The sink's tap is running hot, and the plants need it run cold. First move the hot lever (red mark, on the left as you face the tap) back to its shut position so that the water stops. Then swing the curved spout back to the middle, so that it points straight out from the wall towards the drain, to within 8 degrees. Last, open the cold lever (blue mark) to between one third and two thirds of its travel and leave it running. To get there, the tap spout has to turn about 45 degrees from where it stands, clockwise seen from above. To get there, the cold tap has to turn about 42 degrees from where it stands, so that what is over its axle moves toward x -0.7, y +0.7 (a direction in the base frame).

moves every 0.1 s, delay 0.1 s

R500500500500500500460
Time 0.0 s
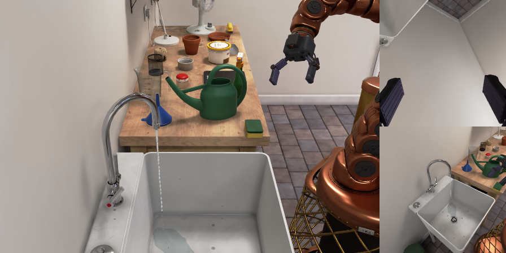C532 R566613484468561428573468440096e645576538

R495503499502498503460
R486508497506495507460
R475514495511491512460
R466519493516487517460
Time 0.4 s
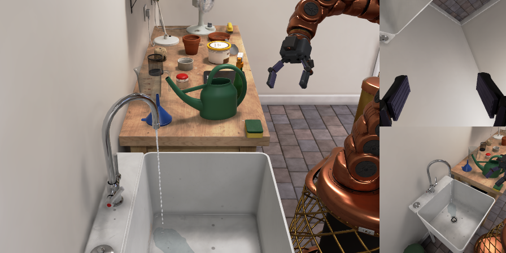C532 R562616483468564430578476443079e642576538

R460523492519484520460
R457525491521483520460
R454526491522482520460
R454526490522480520460
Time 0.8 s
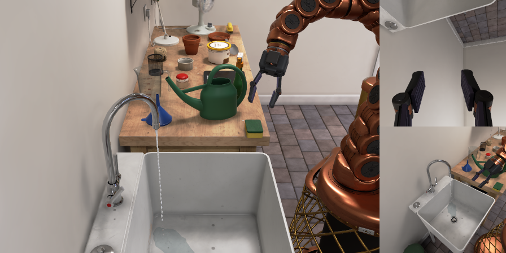C532 R545626480466573441592513463043e626573535

R454525491522480519468
R454526491522479518500
R454525490523478517500
R455526490523478515500
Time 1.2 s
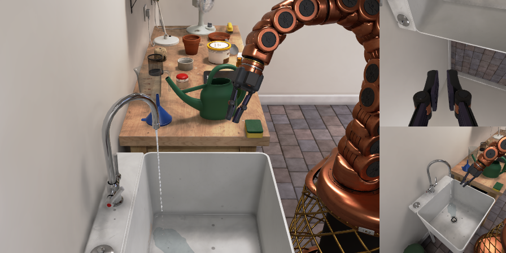C532 R525637476463581455591542502006e606573527

R455525491523477514500
R454526492523477513500e457509471
R454526490524476512500e458511468
R455525490524476511500
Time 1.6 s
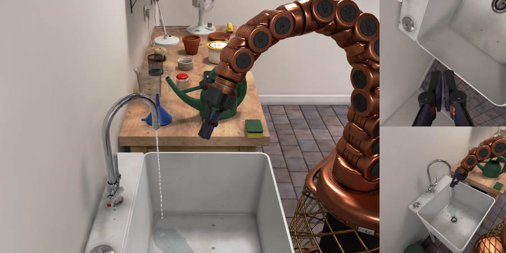C532 R506648472462587470574548547002e586576515

R454525491524475510500
R454525490524475508500
R454525490524475506500
R455525490524474505500
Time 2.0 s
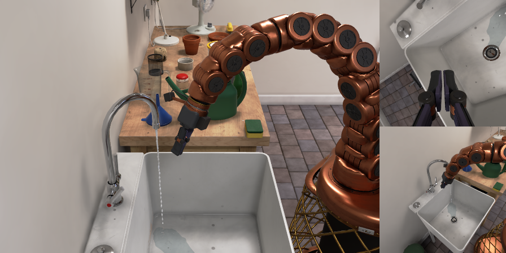C532 R487658469461591486544532584002e567582500

R458524492523476504500
R463521493520480503500
R471516494515484502500
R480510496511489502500
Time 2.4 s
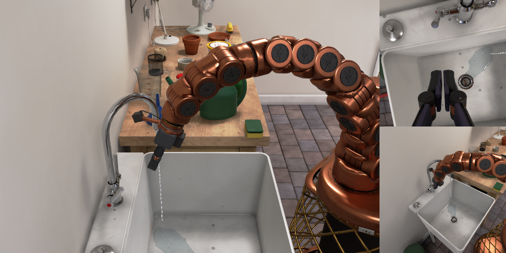C532 R470668465461592501513505599002e551592483

R489506498507494502500
hold
R499501501501499501500
hold
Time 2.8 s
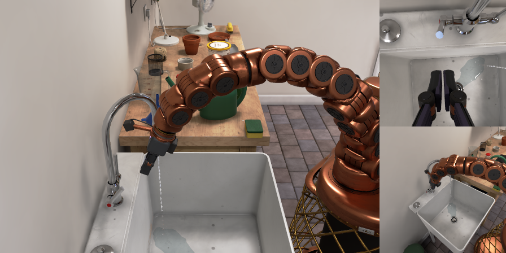C532 R466670464459591505504497600002e547597477

hold
R497506500
R492517500
R486531500500500501500
